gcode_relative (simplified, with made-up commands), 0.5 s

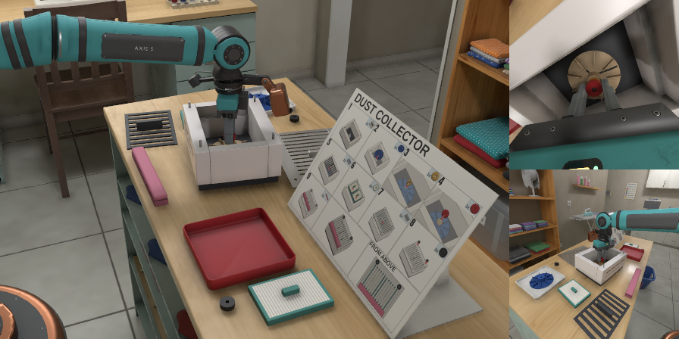R 707 -315 77, 0 0 -100, 76 65 0, 28. Camera -144 -1240 775, 60 59 -54, 70 -71 1

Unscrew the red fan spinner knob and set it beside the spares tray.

G91 G1 X-0.4 Y-0.5 Z0.2 A0.0 B0.0 C59.3 S0.3
